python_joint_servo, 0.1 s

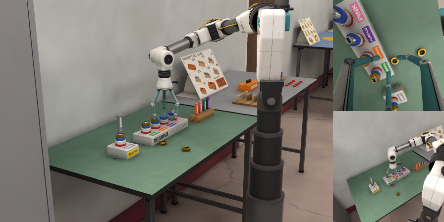R joints 67 58 -87 98 -105 75 121, 472 -263 120, 1 0 -100, -18 98 0, 58, tips 0 -36 199, 31 17 199, -30 18 199. Torso joints 473. Base. Camera 181 1844 795, 13 -95 -29, -99 -13 -2
arm.servo_j([1.168, 1.009, -1.520, 1.703, -1.835, 1.307, 2.118])
arm.gripper.move(0.058)
arm.move_thumb(0.000, -0.036, 0.199)
arm.move_index(0.031, 0.017, 0.199)
arm.move_middle(-0.030, 0.018, 0.199)
torso.move(0.473)
base.move(0.000, 0.000, 0.000)

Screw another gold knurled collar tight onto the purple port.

arm.servo_j([1.161, 0.983, -1.570, 1.764, -1.872, 1.282, 2.019])
arm.move_thumb(0.000, -0.035, 0.199)
arm.move_middle(-0.031, 0.018, 0.199)
